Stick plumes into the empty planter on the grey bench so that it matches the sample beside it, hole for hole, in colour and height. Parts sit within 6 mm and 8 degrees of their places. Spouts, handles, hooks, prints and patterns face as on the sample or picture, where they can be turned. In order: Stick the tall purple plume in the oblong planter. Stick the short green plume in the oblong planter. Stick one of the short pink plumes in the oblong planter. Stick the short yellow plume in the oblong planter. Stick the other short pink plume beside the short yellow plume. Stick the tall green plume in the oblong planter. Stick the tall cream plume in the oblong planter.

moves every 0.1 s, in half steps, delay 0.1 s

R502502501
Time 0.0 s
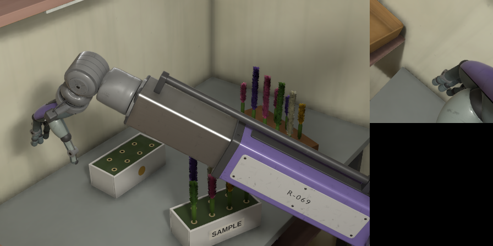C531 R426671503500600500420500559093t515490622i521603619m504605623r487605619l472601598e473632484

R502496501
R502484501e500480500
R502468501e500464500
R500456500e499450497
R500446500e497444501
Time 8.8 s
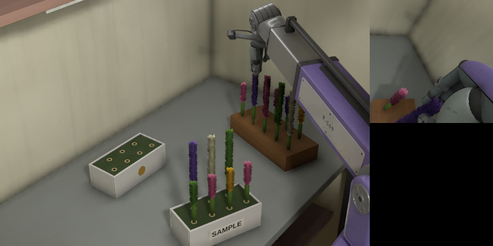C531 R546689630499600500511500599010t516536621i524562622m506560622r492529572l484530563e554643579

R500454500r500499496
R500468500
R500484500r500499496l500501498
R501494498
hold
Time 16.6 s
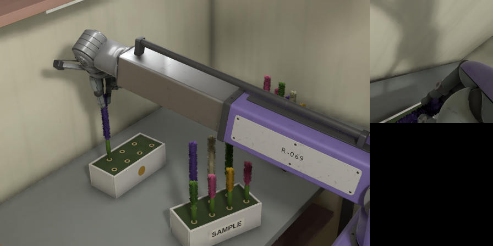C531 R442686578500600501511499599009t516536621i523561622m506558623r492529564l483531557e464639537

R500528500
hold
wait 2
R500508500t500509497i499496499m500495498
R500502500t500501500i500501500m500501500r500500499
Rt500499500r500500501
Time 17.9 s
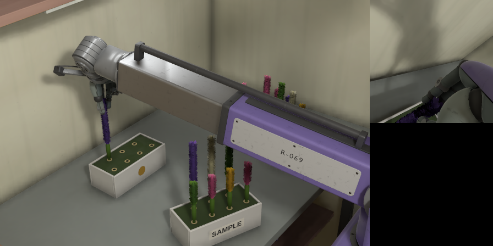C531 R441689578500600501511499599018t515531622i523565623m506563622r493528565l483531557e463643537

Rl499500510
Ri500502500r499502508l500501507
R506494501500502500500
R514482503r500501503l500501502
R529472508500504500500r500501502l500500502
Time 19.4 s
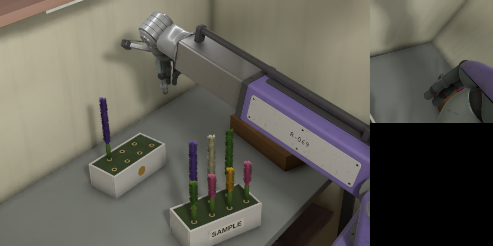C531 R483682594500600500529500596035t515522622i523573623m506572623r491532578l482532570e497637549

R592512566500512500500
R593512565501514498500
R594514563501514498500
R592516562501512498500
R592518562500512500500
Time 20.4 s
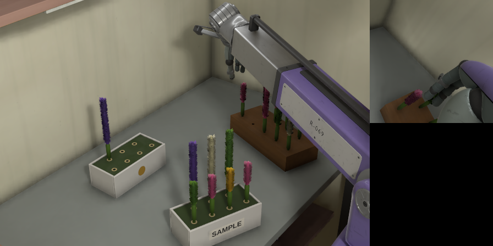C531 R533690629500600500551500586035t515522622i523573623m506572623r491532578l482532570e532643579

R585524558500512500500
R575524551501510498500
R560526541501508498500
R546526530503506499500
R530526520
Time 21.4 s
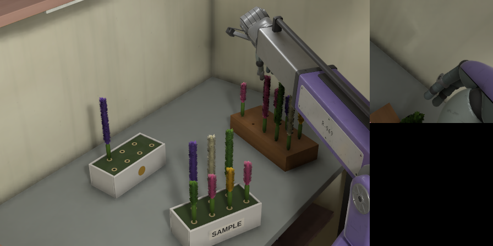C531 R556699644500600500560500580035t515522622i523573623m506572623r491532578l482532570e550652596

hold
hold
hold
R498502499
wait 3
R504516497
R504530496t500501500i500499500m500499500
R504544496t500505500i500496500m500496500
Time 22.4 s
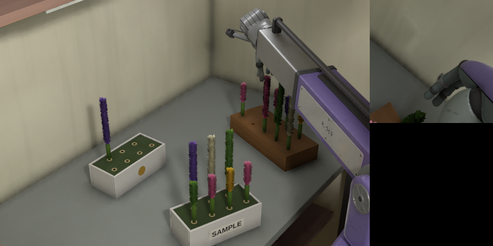C531 R556701644500600500560500580035t515522622i523573623m506572623r491532578l482532570e550652595

R502546496
R501542498i500496500m500496500
R500532500i500499500m500499500
R500522500t500509498i500496500m500496499r500499497l501500498
R500512500t499501500i500498500m500498500r500499500l501500501
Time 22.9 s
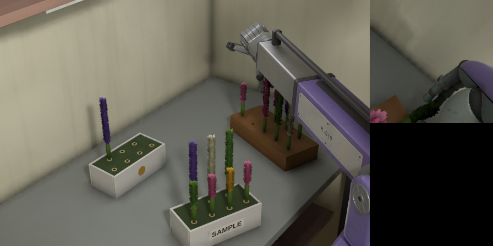C531 R556710644500600500560500580026t515527622i523568623m506568623r491532578l482532570e550661595

Rt500503500i500496500m500496500
Rt500501501i500496500r500500501
Rt500503501i500496500m501496501
Rt500501500m501499500
Rt501508498i500496499m500496499r500500497l500500499
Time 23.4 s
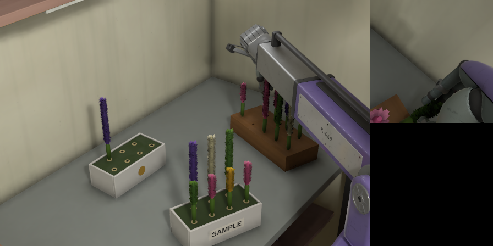C531 R556711644500600500560500580015t515532622i523562623m506562623r491531579l482532570e550662595

Rt500501500i500499500m500499500r500500499l500501500
Rt500499500i500501500m500496500
Rt500502499i500499500m500499500
Rt501511496i499495499m500496498r500499496l501499498
Rt501515494i499493498m499496497l501499496
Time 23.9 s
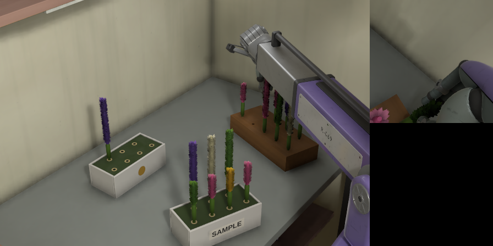C531 R556711644500600500560500580013t515533622i523562623m507560623r491531578l482533570e550662595

R501498498t501511496i499495499r500499496l502499496
R501494498t501512496i499494499m499495498r500499496l502500496
R500482500i499493498m500495498r500499496l502500496
R500468500t502513496i499492498m500494498r500499496l501499496
R500456500i499491498m500493498r500499496l500499496
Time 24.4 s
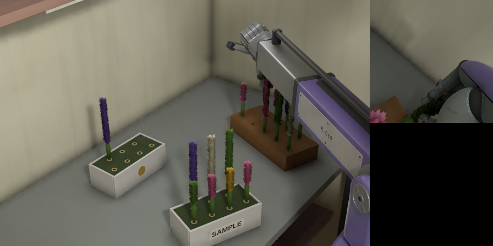C531 R556708644500600500560500580010t515536621i523561623m506560622r492530572l484531563e550660595

R501448498t502514495r500499496l500499496
R501452498r500499496
R500468500t502515494r500499496l501500498
R500484500t502516494r500500496l500501498
Rm500493497
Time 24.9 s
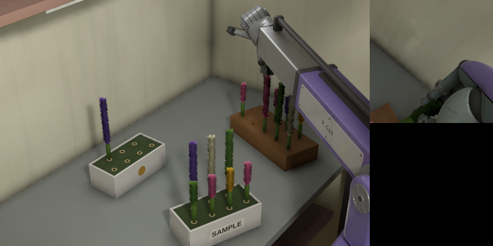C531 R556697644500600500560500580009t515536621i524560622m506559622r492528567l484530558e550651595

Ri498491498r500500497
Rt502517493r500500497
hold
R499500497t503518492m500492496
R487498487i498490497
R472498475t503519492
R453496461
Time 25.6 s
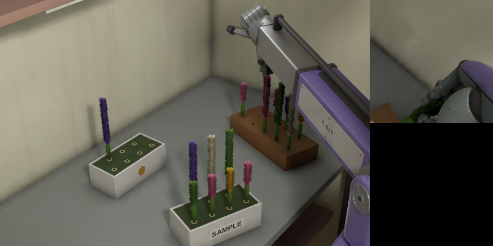C531 R555697643500600500559500580009t515536621i523561622m507559622r492528564l483531556e549650594

R438492449
R421490438
R415488433
R410488430
R410486430
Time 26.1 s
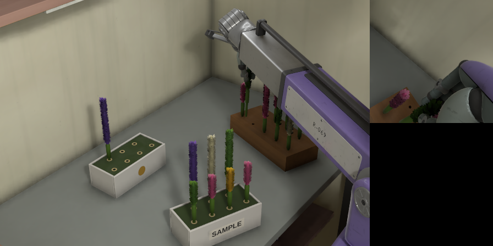C531 R538694629500600501560499580009t516536621i523561622m507559622r492528564l483531556e535648582

R412486431
R412486431
R413488436
R414492439
R421498447
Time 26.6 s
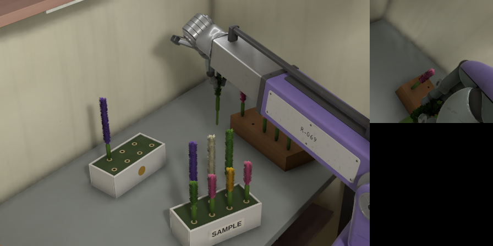C531 R515691612500600501560499580009t516536621i523561622m507559622r492528564l483531556e516645566

R426502452
R421502447
R414502443
R408502438
R406502437
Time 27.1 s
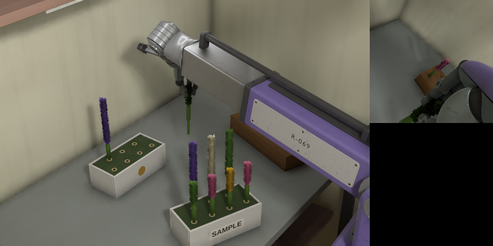C531 R494690598500600501560499580009t516536621i523561622m507559622r492528564l483531556e498644555

R406500437
R406502437
R405504439
R406504437
R409506441
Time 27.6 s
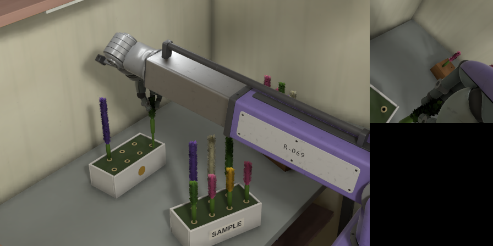C531 R470690581500600501560499580009t516536621i523561622m507559622r492528564l483531556e476644542

R418508445
R429510453
R446510461
R460512473
R475514483
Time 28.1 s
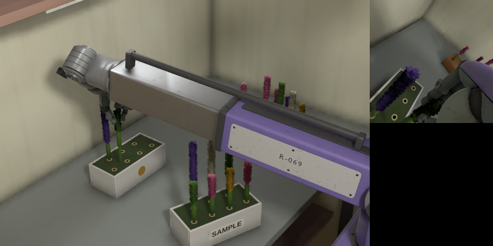C531 R450692568500600501560499580009t516536621i523561622m507559622r492528564l483531556e458646531

R488510492
hold
hold
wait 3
R504500502
hold
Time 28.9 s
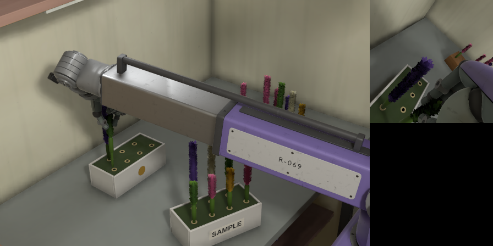C531 R446694566500600500560500580009t516536621i523561622m507559622r492528564l483531556e455647529

hold
hold
R504506500
R506510501
R504512500
R503512499
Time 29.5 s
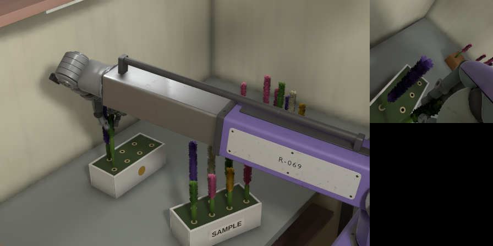C531 R447695566500600500559500580009t516536621i523561622m507559622r492528564l483531556e455648530

R501512498
R502512501
R502510501
hold
hold
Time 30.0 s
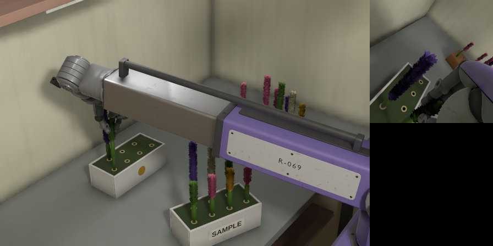C531 R447697566500600500560500580009t516536621i523561622m507559622r492528564l483531556e456650529

hold
R500510500
R499518502
R499530502
R499540502
R500544500
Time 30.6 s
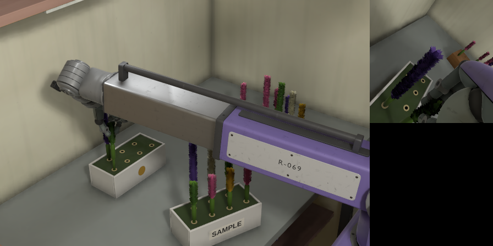C531 R447700566500600500560500580009t516536621i523561622m507559622r492528564l483531556e455652530

R502542501
R502536501
R502526501
R500516500
hold
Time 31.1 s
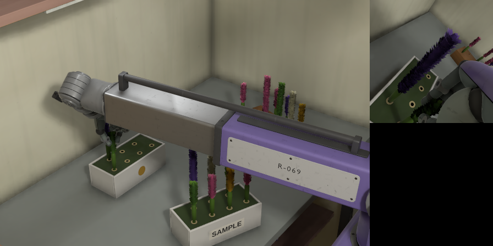C531 R447707566500600501560500580009t516536621i523561622m507559622r492528564l483531556e455658530

hold
R503508499t501509497i499495499m499496499r500500499
R503504499t499500500i500499500m500500501r500500499
R500502500t500499500i500501500m500501500r499500500
Rr499500500
Rt500500499i500502500m500501499r500500499
Rt500499500i500501500m500501500r500500499
Rt500495500i500508500m500505500r501500500l500500501
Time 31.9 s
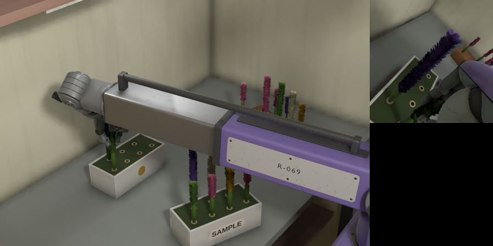C531 R446707566500600500560500580013t515534621i524563623m506561622r492528565l483531556e455658530

Rt500489500i500511500m500511500r500501506l500500502
Ri500509500m500511501l500500507
Rt500493501i500504500m500507501r499501509l500500510
Ri500499500r499502508l499501507
R504496500i500499500r500501503l500500503
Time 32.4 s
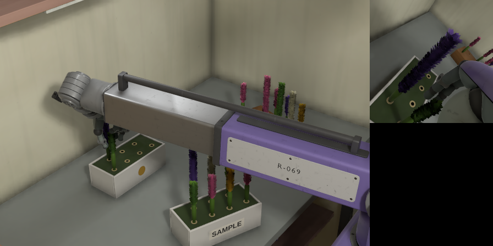C531 R446707566500600500560500580035t515523622i524573623m506572623r492529573l483531564e455658530

R508478497r500501502l500501502
R518462496500496500500r500501502l500501505
R537454494500494500500
R559458498500492500500l500501502
R580464514500490500500l500500502
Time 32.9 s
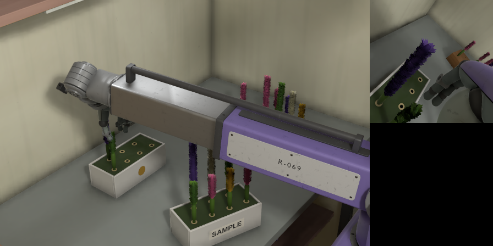C531 R452699565500600500557500582035t515522622i524572623m506573623r491531578l482532569e459652529

R594474532500488500500
R598480549500490500500
R596484562500492500500
R594486572501494498500
R592488575501494498500
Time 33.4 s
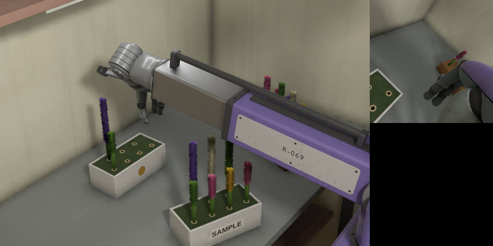C531 R475692576499600500550500587035t515522622i524572623m506573623r491531578l482532571e483646534

R590490574500494500500
R592490575500494500500
R592490575503494499500
R593490574503494499500
R595492570500492500500
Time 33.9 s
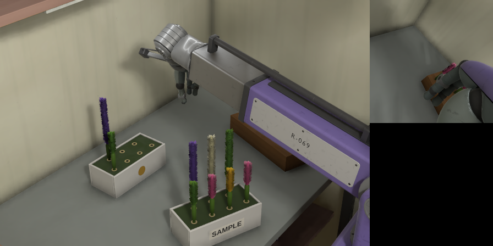C531 R499689596500600500545500589035t515522622i524572623m506573623r491531578l482532571e504644550

R597492569500492500500
R597492569503492499500
R595492570503492499500
R594492572501494498500
R594492572500494500500
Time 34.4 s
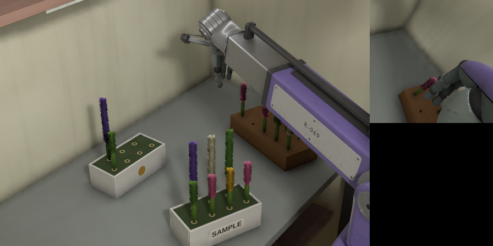C531 R523687614500600500538500593035t515522622i524572623m506573623r491531578l482532571e527642564

R593494569502492501500
R595498566503492499500
R595504561501492498500
R590512548500492500500
R583522531502492501500
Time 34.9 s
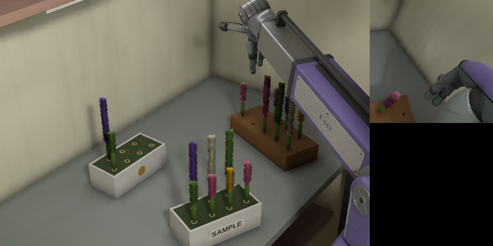C531 R547686631500600499531501595035t515522622i524572623m506573623r491531578l482532571e548641580

R571532511503492499500
R554544496501492498500
R536548487500492500500
R520542488
R508530493
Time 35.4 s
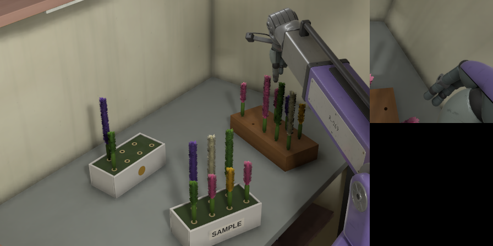C531 R562695633500600500524500597035t515522622i524572623m506573623r491531578l482532571e564648581

R504516497
hold
R500502500
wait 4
R498502499
hold
hold
hold
